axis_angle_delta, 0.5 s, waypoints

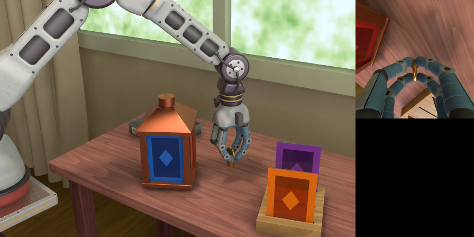R 812 -350 77, 0 0 -100, 92 -38 0, 4, tips 18 -10 147, 18 10 147, -18 10 147, -18 -9 147. Base. Camera -28 -1025 658, 63 66 -40, 71 -70 -4

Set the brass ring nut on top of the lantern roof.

position: -2.2 3.3 11.3; rotation: 0.00 0.01 1.00 39.5; gripper: 0.1; thumb: 0.0 0.3 -0.1; index: 0.0 -0.4 -0.2; middle: 0.0 -0.6 -0.2; ring: 0.0 0.5 -0.2
